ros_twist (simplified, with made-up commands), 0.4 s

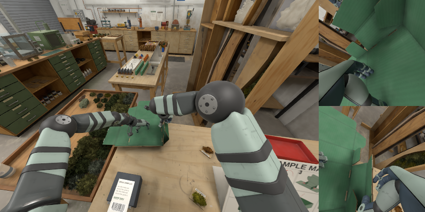R 529 -25 144, -20 17 -97, 75 -61 -26, 22, tips 13 15 91, 14 63 91, 5 37 62, -8 34 56. L 578 119 14, 3 -1 -100, -50 87 -2, 67, tips 5 1 103, 17 -77 106, 3 -81 105, -10 -82 102. Base. Head 0 43. Camera 131 2 665, 73 0 -68, 0 -100 0

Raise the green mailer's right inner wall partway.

right_twist: {linear: {x: 0.000, y: -0.188, z: 0.007}, angular: {x: 0.00, y: 0.00, z: -0.02}}
right_gripper: {position: 0.022}
right_thumb: {thumb_x: 0.000, thumb_y: 0.000, thumb_z: 0.000}
right_index: {index_x: 0.000, index_y: 0.000, index_z: 0.000}
right_middle: {middle_x: 0.000, middle_y: 0.000, middle_z: 0.000}
right_ring: {ring_x: 0.000, ring_y: 0.000, ring_z: 0.000}
left_twist: {linear: {x: 0.000, y: -0.002, z: 0.000}, angular: {x: 0.00, y: 0.00, z: 0.00}}
left_gripper: {position: 0.069}
left_thumb: {thumb_x: 0.000, thumb_y: 0.000, thumb_z: 0.000}
left_index: {index_x: 0.000, index_y: 0.000, index_z: 0.000}
left_middle: {middle_x: 0.000, middle_y: 0.000, middle_z: 0.000}
left_ring: {ring_x: 0.000, ring_y: 0.000, ring_z: 0.000}
cmd_vel: {linear: {x: 0.000, y: 0.000}, angular: {z: 0.000}}
head: {pan: 0.00, tilt: 0.00}
